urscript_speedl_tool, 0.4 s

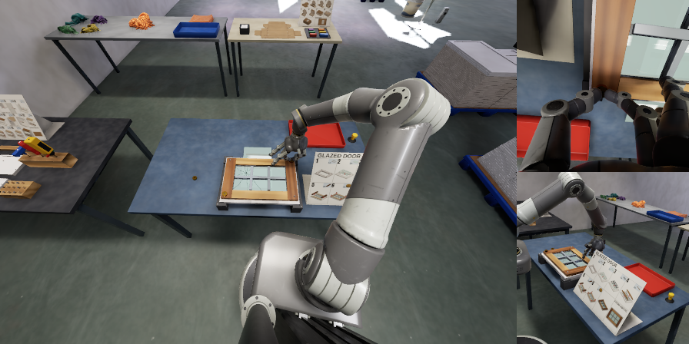R 183 755 579, 0 100 0, -100 0 -2, 3, tips 0 -14 172, 30 102 172, 0 13 175, -30 111 168. Base. Head 11 57. Camera 1681, 0 84 54, 100 0 0

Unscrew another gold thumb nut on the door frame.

speedl(in_tool([0.000, 0.000, 0.001, 0.00, -0.01, 1.70]), a=5)
rq_move(190)
set_thumb([0.000, -0.026, 0.007])
set_index([0.000, 0.027, -0.022])
set_middle([0.000, 0.046, 0.012])
set_ring([0.000, 0.022, -0.018])
set_base([0.000, 0.000, -0.002])
set_head([0.00, 0.00])
